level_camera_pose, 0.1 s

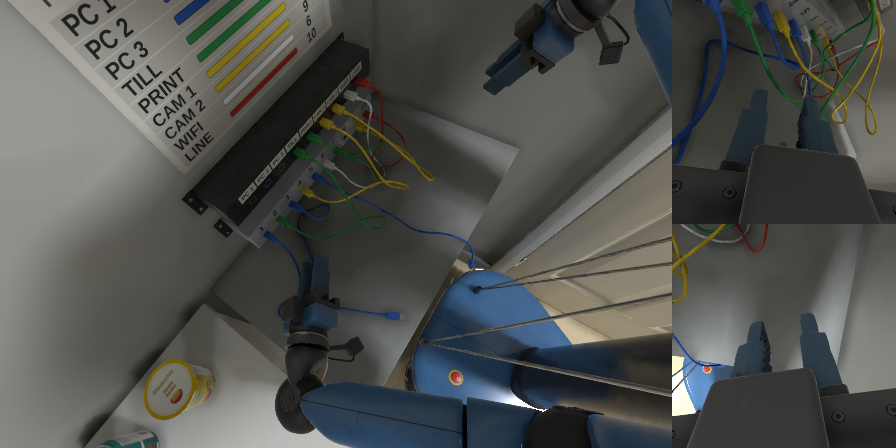R 237 421 476, -46 87 15, 29 -1 96, 28. L -108 542 174, 2 22 97, 73 -67 14, 28. Base. Camera 1464, -11 90 43, 99 13 0
R559605369454587515529499596028 L473635294502522597573433514028 B500500500

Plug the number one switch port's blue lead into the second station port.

L476637292512532594588452505028
